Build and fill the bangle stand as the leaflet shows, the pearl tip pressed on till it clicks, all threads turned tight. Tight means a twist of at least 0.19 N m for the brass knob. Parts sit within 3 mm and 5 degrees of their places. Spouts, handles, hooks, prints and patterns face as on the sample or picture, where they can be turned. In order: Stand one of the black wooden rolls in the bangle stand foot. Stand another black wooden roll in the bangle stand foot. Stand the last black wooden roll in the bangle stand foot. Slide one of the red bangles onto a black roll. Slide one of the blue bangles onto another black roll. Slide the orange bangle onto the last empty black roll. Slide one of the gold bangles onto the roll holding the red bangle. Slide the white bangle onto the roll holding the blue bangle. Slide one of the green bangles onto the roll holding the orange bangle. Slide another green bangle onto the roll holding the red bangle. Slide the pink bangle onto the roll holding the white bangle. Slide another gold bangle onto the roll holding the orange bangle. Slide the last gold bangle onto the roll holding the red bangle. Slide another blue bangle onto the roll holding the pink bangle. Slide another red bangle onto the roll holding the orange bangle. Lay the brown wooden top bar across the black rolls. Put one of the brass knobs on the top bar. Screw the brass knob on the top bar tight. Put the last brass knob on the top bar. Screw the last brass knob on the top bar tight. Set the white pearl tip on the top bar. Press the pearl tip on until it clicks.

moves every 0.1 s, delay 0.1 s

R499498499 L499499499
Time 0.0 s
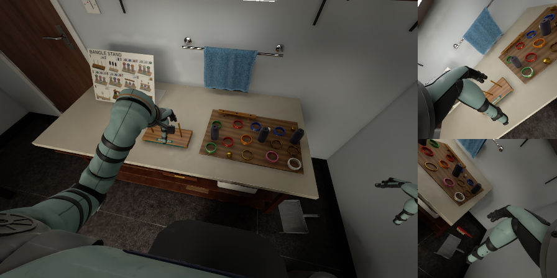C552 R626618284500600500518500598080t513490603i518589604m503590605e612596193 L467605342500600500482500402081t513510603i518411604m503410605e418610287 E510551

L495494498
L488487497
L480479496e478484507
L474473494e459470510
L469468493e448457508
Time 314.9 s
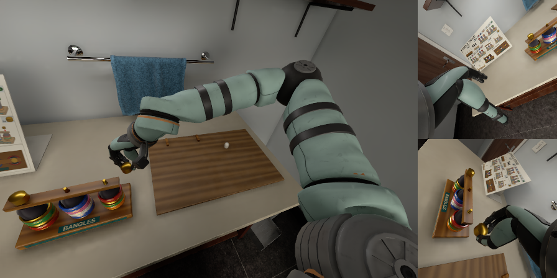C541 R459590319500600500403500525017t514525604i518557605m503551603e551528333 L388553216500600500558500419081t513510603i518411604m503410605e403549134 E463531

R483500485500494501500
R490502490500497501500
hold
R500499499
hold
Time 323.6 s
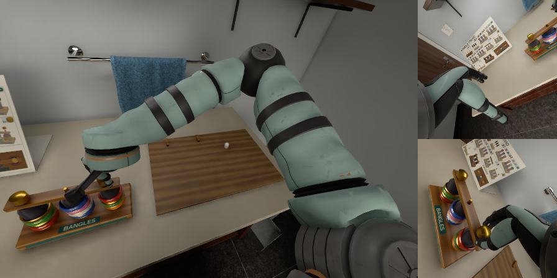C541 R449594311501600501413501549030t512518605i518561605m503560605e532523330 L388553216500600500558500419081t513510603i518411604m503410605e403549134 E463531

hold
hold
R500499500
Rt500503500i500498500m500497500
R502499500500500500500t500506500i500496500m500495500
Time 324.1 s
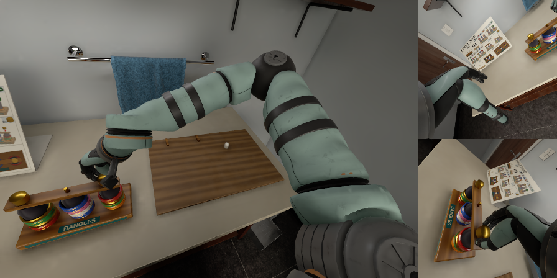C541 R448594311500600500403500523030t512518605i518561605m503560605e537525331 L387553216500600500558500419081t513510603i518411604m503410605e403549134 E463531

Ri500496500
Rt500505500i500496500m500495500
Rt500501500i499500500m500499500
Rt501507498i499496499m500498499
R501499500500504500500t501514496i499492498m500496498
R501499500500523499500t502519494i500489497m500495498
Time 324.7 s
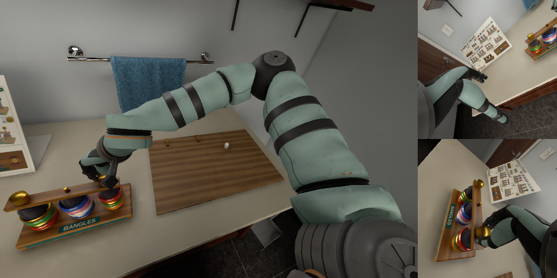C541 R448594311500600500403500523022t512522605i517558605m503556605e537525331 L387553216500600500558500419081t513510603i518411604m503410605e403549134 E463531

R501499500500544499500
R500499500500554500500t501515496
R500498501501555501500t501516495i499489497m501495499
R501498501501555500500t502518494
R501499501501556500500
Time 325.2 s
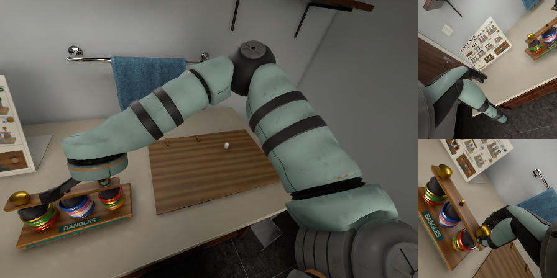C541 R448594312500600499446501584019t511523605i518556605m503554605e522521326 L387553216500600500558500419081t513510603i518411604m503410605e403549135 E463531

R501499501501556500500t503519494
R502499501500555499500
R502499502500555499500
R502499502500555500500
R503499501500555500500
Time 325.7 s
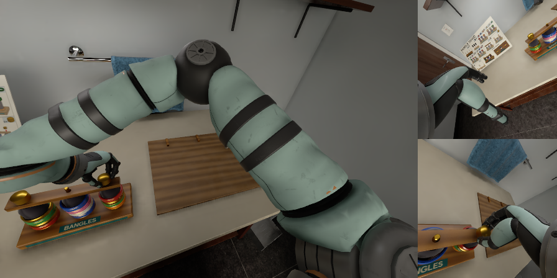C541 R449595312500600500547500588019t511522605i518555605m504554605e503522314 L388553216500600500558500419081t513510603i518411604m503410605e403549135 E463531

R503499501500555500500t506519494i499492497m500496498e483521491
R503499501500556500500
R503499501500555501500
R503499501500555501500
R503499501499555500500
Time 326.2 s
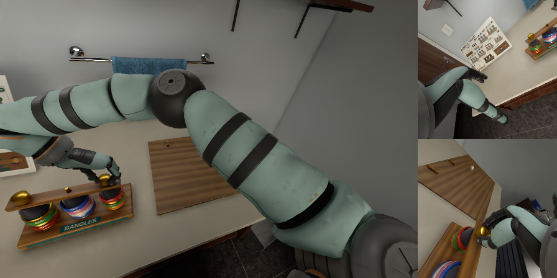C541 R449595312500600501600500503019t511523604i518555605m503554605e496533310 L388553216500600500558500419081t513510603i518411604m503410605e403549135 E463531

R503499500499555500500e514530519
R503499500500552501500
R504498501499532501500
R503498501499511500500
hold
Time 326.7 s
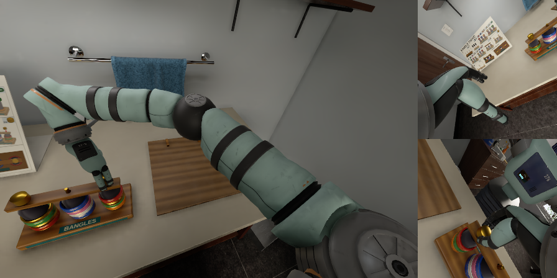C541 R449595311500600501564500423019t511523604i518555605m503555605e503546319 L388553216500600500558500419081t513510603i518411604m503410605e403549134 E463531

hold
Rt505514496i499493498m500496499
Rt501505499i500498500m500499500
R503499500t500499500i500501500m500501500
R503499500500496501500t500499500i500501500m500501500
R503499500500476501500t500499500i500502500m500502500
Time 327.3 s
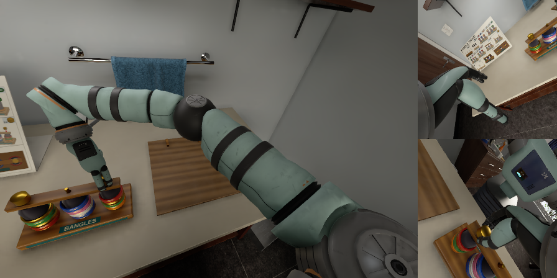C541 R449595312501600500563500422021t511522605i518556605m503555605e503546319 L388553216500600500558500419081t513510603i518411604m503410605e403549134 E463531

R502499500499455501500t500498500i500503500m500503500
R501498500499447501500t500498500m500503500
R501498499500445500500i500501500
R501498500501444500500t500498500m500502500e494479488
R502498501500444500500t501499500
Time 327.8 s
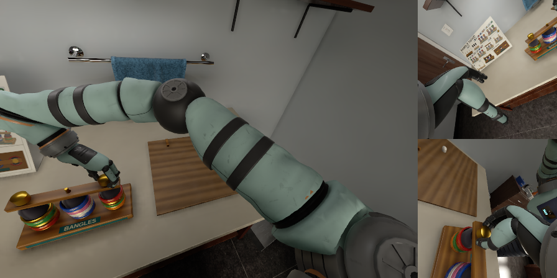C541 R449595312500600500599500488028t511519605i518559605m503559605e496534311 L388554216500600500558500419081t513510603i518411604m503410605e403549135 E463531

R502499501500445500500i500501500
R501499500500446500500
R501498499500446500500t501500500e517486511
R501498499500446500500
R501498499500446500500
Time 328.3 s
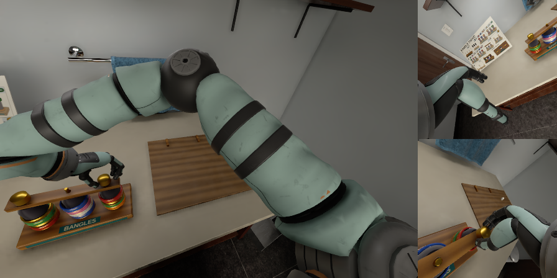C541 R449595312500600500559500581030t512518605i518560605m503560605e501524313 L388553216500600500558500419081t513510603i518411604m503410605e403549135 E463531

R501498500499445500500
R501499499499446500500
R501499499499446501500e539504525
R501498500499446501500
R502499500499446500500
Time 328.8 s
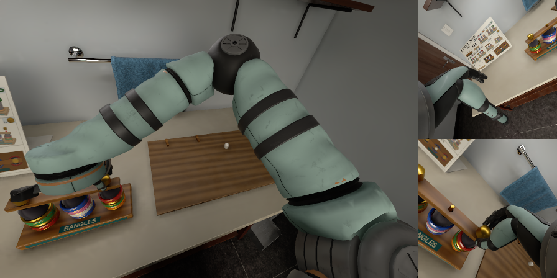C541 R448595312501600500458500591030t512518605i518560605m503560605e518520323 L388553216500600500558500419081t513510603i518411604m503410605e403549135 E463531

R502499500499446500500
R502499500499450501500
R501498501499469502500
R500498502499490501500
hold
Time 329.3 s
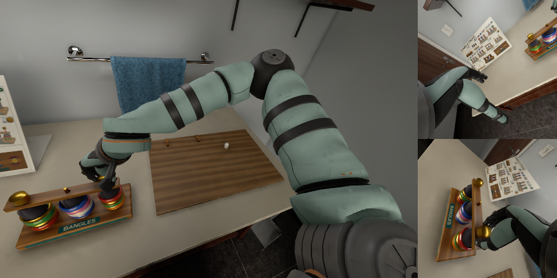C541 R448594311500600501403500524030t513518605i518560605m503560605e536525331 L387553216500600500558500419081t513510603i518411604m503410605e403549134 E463531

hold
Rt500504500i500499501m501497500
Rt500506500i500496501m501495500
Ri500496500m500495500
Rt500505500i500494500m500495500
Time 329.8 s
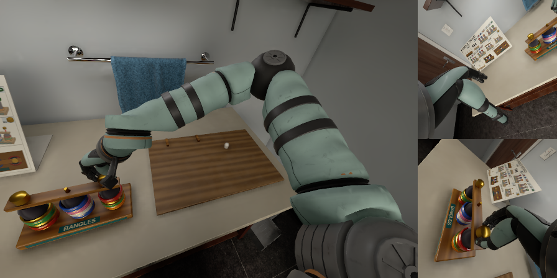C541 R448595311500600500403500523026t513520605i518559606m504558605e537525331 L387553216500600500558500419081t513510603i518411604m503410605e403549134 E463531

Rt500504499i500497499m500500499
R501499499500503500500t501510497i499494498m500499499
R502499499500523500500t501516495i499490497m500497498
R501499500500545500500
R500498500500554500500t502516495i499488496m500494498
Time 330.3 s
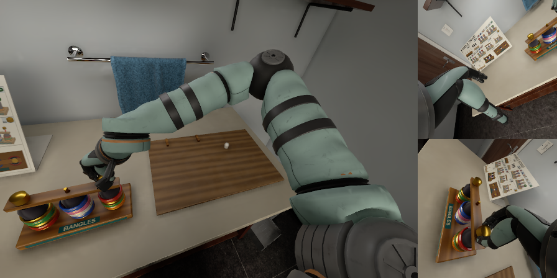C541 R448595311501600500407501537020t512524604i518557605m503556605e534524331 L387553216500600500558500419081t513510603i518411604m503410605e403549134 E463531

R500498501501555500500m500495499
R501498501501556500500t503517495
R501498501501556500500m500497499
R502498501501555500500i500489497
R502498501501555500500
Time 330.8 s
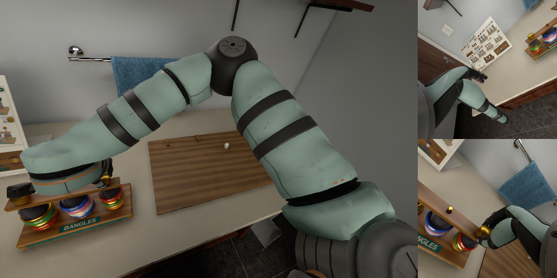C541 R448595312500600499485501599019t512523604i518555605m503554605e513520321 L388553216500600500558500419081t513510603i518411604m503410605e403549135 E463531

R502498501500556500500
R502498501500556500500e475516484
R502499501500555499500
R503499501500555500500
R503498501500555500500
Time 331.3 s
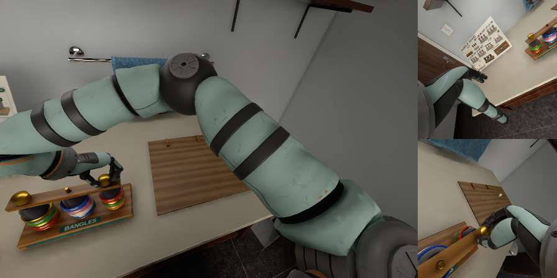C541 R449595312500600500579500561019t511522604i519555605m503554604e498527311 L388554216500600500558500419081t513510603i518411604m503410605e403549135 E463531

R502499501500555500500
R502499500500555501500t505519494i498491497
R503498500500555501500e508528515
R503499500499555500500
R503499500499552500500
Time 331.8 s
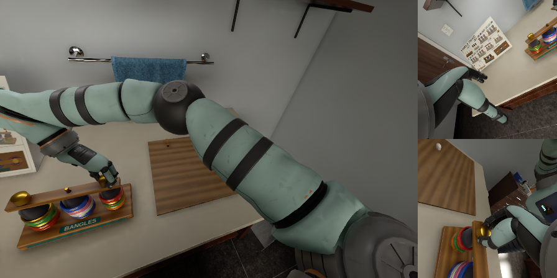C541 R449595312500600501592501462019t511523604i518555605m503554605e497538313 L388553216500600500558500419081t513510603i518411604m503410605e403549135 E463531

R503498500499532500500
R503498500499511501500
R503498500500502501500
hold
hold
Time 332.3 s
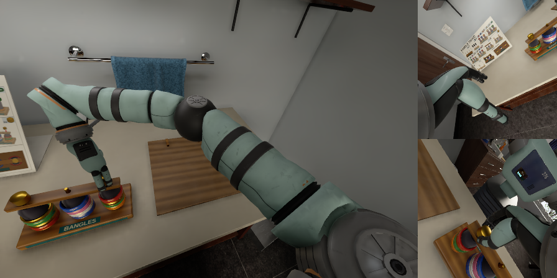C541 R449595312500600500563500422019t511523604i517556605m503555605e503547319 L388553216500600500558500419081t513510603i518411604m503410605e403549134 E463531

R503498500500500500500
hold
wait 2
Rt505515496i500491498
R503498500499499501500t502506498i500496499m500499499
Rt500499500i500501500m500501500
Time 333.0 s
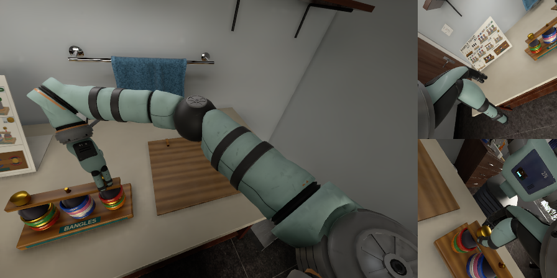C541 R449595312501600501562500422019t511523604i518556605m503555605e503546319 L388553216500600500558500419081t513510603i518411604m503410605e403549134 E463531

R503499500500496501500t500499500
R503499500500476501500t500499500i500502500m500502500
R502499500500455501500t501499500i500503500m500503500
R500498500500447501500t500498500i500504500m500503500
R501498499500445500500i500502500
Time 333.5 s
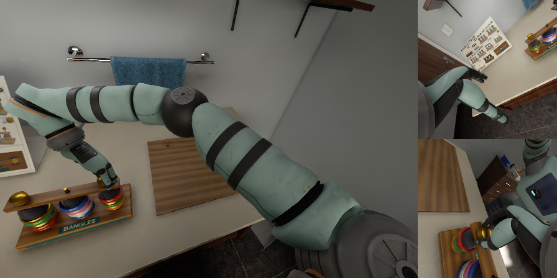C541 R449595312500600500590500457026t512519605i517558605m502557605e498540315 L388553216500600500558500419081t513510603i518411604m503410605e403549134 E463531

R502498500500444500500t500498500m500502500
R502498501500445500500e501482496
R502498501500445500500
R501498500500445500500t501500500m501501500
R501498499500446500500
